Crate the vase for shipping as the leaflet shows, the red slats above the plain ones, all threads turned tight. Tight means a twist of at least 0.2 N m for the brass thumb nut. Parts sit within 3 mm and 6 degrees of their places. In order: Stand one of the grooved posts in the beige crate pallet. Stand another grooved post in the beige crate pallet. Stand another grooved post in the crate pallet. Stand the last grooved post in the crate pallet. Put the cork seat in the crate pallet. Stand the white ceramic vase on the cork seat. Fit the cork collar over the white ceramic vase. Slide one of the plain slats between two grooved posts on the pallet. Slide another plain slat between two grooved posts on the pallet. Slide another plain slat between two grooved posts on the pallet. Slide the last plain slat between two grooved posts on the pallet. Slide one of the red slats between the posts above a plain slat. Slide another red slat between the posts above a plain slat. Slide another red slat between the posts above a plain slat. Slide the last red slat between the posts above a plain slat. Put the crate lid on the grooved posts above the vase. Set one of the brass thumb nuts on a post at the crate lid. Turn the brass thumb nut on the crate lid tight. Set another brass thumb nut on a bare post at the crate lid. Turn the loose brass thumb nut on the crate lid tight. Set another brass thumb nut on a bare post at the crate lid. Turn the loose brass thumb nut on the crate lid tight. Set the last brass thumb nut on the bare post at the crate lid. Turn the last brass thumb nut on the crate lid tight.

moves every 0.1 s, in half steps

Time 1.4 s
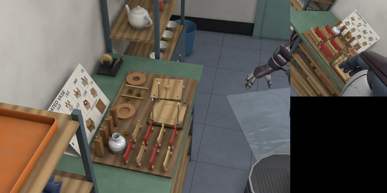C542 R617780568500600500400500503081t513490603i518589604m503590605r489590602l476588586e677756621

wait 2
Ri501500500r500491501l500498501
Rm501500500r500464495l502480506
Ri502500500m502500500r502447472l505455497
Rr502458456l506449473
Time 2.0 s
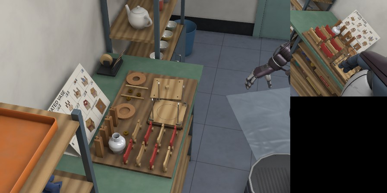C542 R617780568500600500400500503081t513490603i519589604m504590605r490551594l479563591e677756621

Rr502482464l503470461
Rl501492470
Rl500500489
Rr500501496l501500496
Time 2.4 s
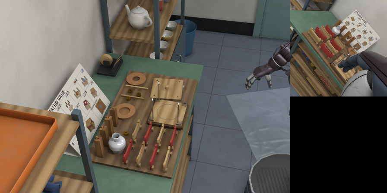C542 R617780568500600500400500503081t513489603i520589604m505590605r492533559l482533552e677756621

R501502502
R506508505500494497500r500500498
R515518514501486494500e490496541
R524528524501476492500e481494567
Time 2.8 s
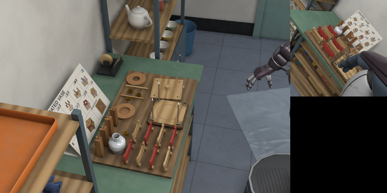C542 R618782569502600500400502498081t513489603i520589604m505590605r492533556l482533550e676755625

R537534532500466490500e479498588
R550534536500460493500e478502601
R556530539500458500500e479510605
R556526539498458504500e482516600
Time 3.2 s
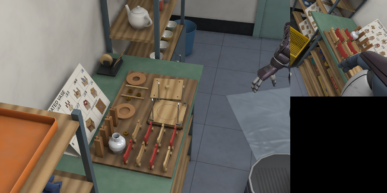C542 R628789576505600502404505472081t513489603i520589604m505590605r492533556l482533550e672756645

R551520535497464507500e488520587
R540514526497474507500e492518565
R522508514498486504500e494512536
R508502501498494501500
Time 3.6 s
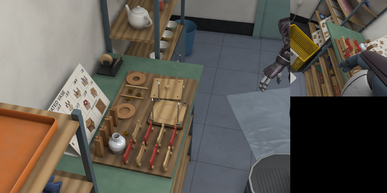C542 R636792582500600500411500454081t513489603i520589604m505590605r492533556l482533550e671759659

R500500497500498500500
hold
hold
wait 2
R499500496
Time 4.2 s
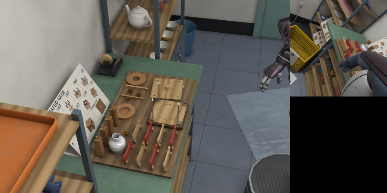C542 R636792582500600500412500453081t513489603i520589604m505590605r492533556l482533550e670759659

hold
hold
R500500497
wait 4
Re498494501
R500502497
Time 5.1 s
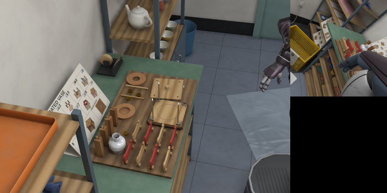C542 R636792582500600500412500453081t513489603i520589604m505590605r492533556l482533550e670759659

Re498484504
Re498480504
Re498476504
Re498476504
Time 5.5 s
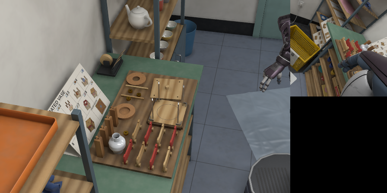C542 R636792582500600500412500453081t513489603i520589604m505590605r492533556l482533550e670755660

Re497470502
Re495466503
Re497464502
Re496462501
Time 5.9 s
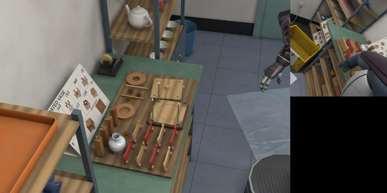C542 R636792582500600500412500453081t513489603i520589604m505590605r492533556l482533550e669748660

Re494460499
Re494458499
Re495458496
Re495458496
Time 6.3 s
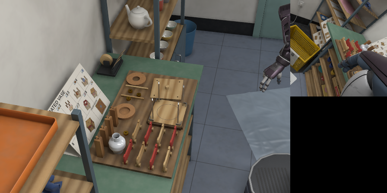C542 R636792582500600500412500453081t513489603i520589604m505590605r492533556l482533550e668740660

Re495458493
Re494458492
Re494456492
Re495456489
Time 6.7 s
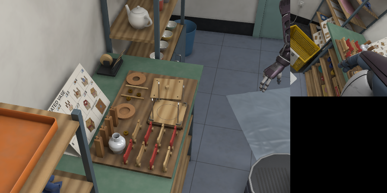C542 R636792582500600500412500453081t513489603i520589604m505590605r492533556l482533550e667731658

Re494456487
Re494456485
Re493456483
Re492456481
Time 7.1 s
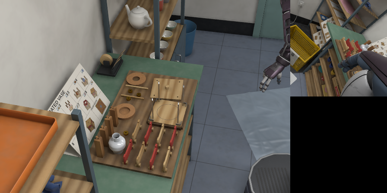C542 R636792582500600500412500453081t513489603i520589604m505590605r492533556l482533550e666722655

Re491456480
Re492456479
Re492460479
Re492468481
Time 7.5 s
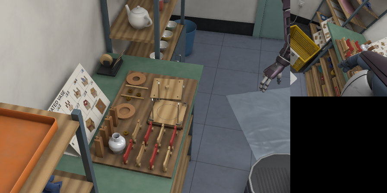C542 R636792582500600500412500453081t513489603i520589604m505590605r492533556l482533550e664713651

Re492476486
R500498500e493482490
Re494486492
hold
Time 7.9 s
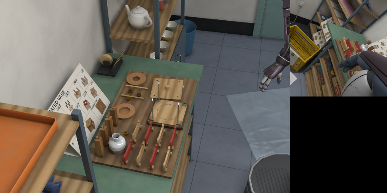C542 R636792582500600500412500453081t513489603i520589604m505590605r492533556l482533550e662709648

R500498497
hold
hold
hold
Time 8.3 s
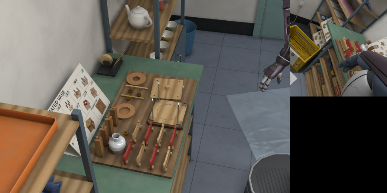C542 R636792582500600500412500453081t513489603i520589604m505590605r492533556l482533550e662709648

B501499502
B506497508
B514493519
B524489530
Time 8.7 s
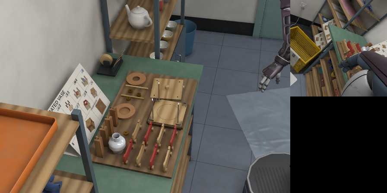C542 R633792582500600500414500449081t513489603i520589604m505590605r492533556l482533550e658709648

B532485539
B540483547
B547480556
B551479565
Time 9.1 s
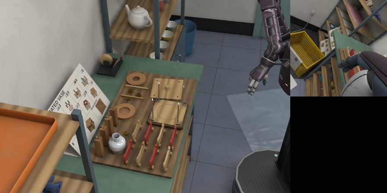C542 R618792577500600500423500436081t513489603i520589604m505590605r492533556l482533550e635708645

B553478571
B555477575
B556475578
R489502508 B557474579
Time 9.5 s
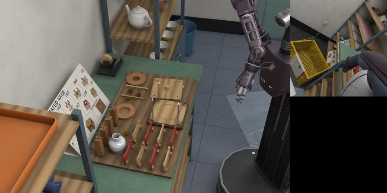C542 R600792567500600500439500420081t513489603i520589604m505590605r492533556l482533550e601709639

B557474578
B555476574
B552478569
B547479563
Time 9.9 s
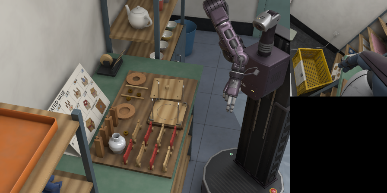C542 R585792553500600500459500409081t513489603i520589604m505590605r492533556l482533550e569709623

B541481555
B536483547
B528487538
B520490527
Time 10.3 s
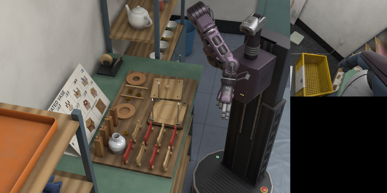C542 R577792543500600500471500404081t513489603i520589604m505590605r492533556l482533550e551709609

B512494516
hold
hold
R483504504500506500500t500502501i500498501m500498500e474512501 B500500500
